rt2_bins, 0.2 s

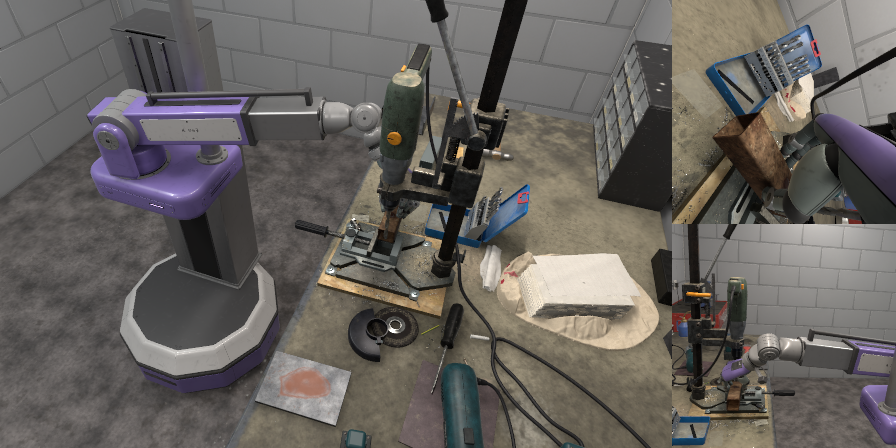R 23 728 964, 44 0 -90, 0 100 0, 34, tips 16 17 122, 22 66 123, 4 67 123, -12 58 119, -28 59 108. Camera 840 853 1718, -67 -23 -70, -34 94 2

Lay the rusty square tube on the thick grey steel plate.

0 127 122 148 129 132 128 202 128 128 128 128 128 128 128 128 128 128 128 128 128 128 128
